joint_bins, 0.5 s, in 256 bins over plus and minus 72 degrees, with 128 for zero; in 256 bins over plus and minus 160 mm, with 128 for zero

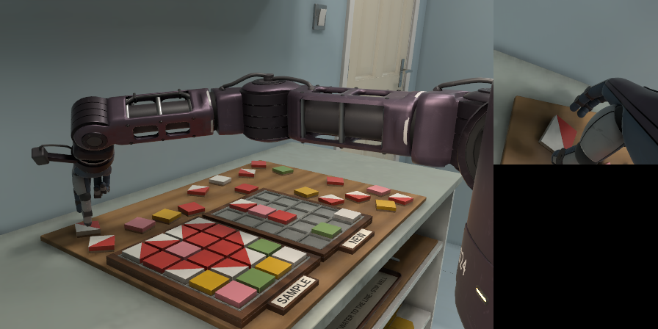R joints 89 30 -96 53 56 -78 85, 669 -291 47, 0 0 -100, 57 -82 0, 51, tips 12 7 105, 20 71 106, 6 71 106, -8 33 55, -18 33 50. Torso joints 571. Base. Camera 260 401 360, 17 -95 -27, -98 -19 4

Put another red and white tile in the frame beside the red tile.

127 128 119 129 131 134 133 130 128 132 128 128 124 128 128 121 128 128 128 128 128 128 128 127 128 128 128
